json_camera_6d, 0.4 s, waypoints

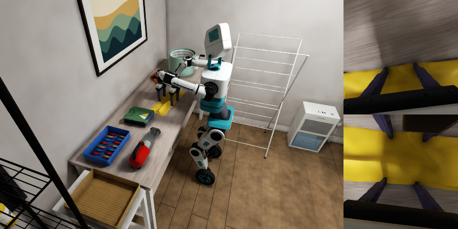R 27 -117 1906, 1 78 62, 51 -54 67, 90. L -94 -162 1963, 2 79 62, 46 -56 69, 83. Base. Camera 1111, 0 -78 -62
{"right": {"position": [0.027, -0.117, 1.906], "rotation": [-0.857, -0.316, 0.406, 0.515, -0.536, 0.669], "gripper": 0.090}, "left": {"position": [-0.094, -0.162, 1.963], "rotation": [-0.889, -0.267, 0.371, 0.456, -0.557, 0.694], "gripper": 0.083}, "base": [0.000, 0.000, 0.000]}

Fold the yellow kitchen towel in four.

{"right": {"position": [0.027, -0.110, 1.912], "rotation": [-0.857, -0.307, 0.414, 0.515, -0.535, 0.670], "gripper": 0.080}, "left": {"position": [-0.094, -0.155, 1.968], "rotation": [-0.890, -0.265, 0.371, 0.455, -0.561, 0.691], "gripper": 0.077}, "base": [0.000, 0.000, 0.000]}
